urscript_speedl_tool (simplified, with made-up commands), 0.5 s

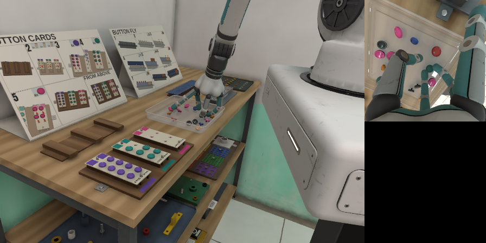R 105 369 934, -13 97 21, 52 24 -82, 32, tips 0 -22 146, 108 -35 134, 16 20 146, -15 19 146, -108 -35 134. Base. Camera 393, 3 41 91, 100 -8 0

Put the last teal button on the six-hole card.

speedl(in_tool([0.000, -0.007, -0.026, 0.00, 0.00, 0.00]), a=5)
rq_move(208)
set_thumb([0.000, 0.000, 0.000])
set_index([0.000, 0.000, 0.000])
set_middle([0.000, 0.000, 0.000])
set_ring([0.000, 0.000, 0.000])
set_little([0.000, 0.000, 0.000])
set_base([0.000, 0.000, 0.000])
